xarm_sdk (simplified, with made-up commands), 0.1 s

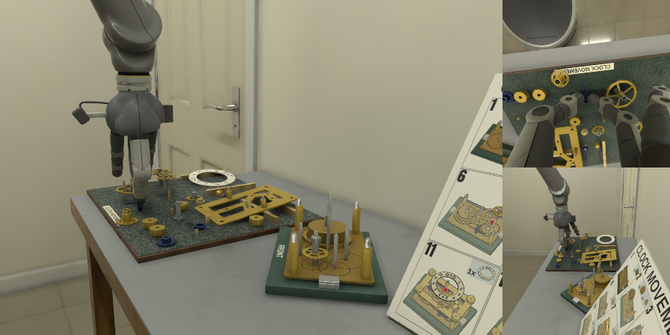R 430 322 55, 0 4 -100, 11 99 4, 5, tips 0 -16 176, 30 115 166, 0 12 178, -30 117 163. Base. Camera 267 -438 267, 45 86 -22, 89 -46 1
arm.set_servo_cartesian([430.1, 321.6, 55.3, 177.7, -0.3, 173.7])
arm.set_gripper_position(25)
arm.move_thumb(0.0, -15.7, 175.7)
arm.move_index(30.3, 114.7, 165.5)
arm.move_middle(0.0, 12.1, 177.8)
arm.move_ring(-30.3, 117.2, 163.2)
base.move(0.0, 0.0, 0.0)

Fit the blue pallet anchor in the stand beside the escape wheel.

arm.set_servo_cartesian([429.9, 320.8, 71.1, 177.7, -0.3, 173.7])
arm.set_gripper_position(0)
arm.move_thumb(0.0, -10.1, 173.0)
arm.move_index(30.3, 109.7, 169.5)
arm.move_middle(0.0, 4.2, 174.7)
arm.move_ring(-30.3, 109.2, 169.2)
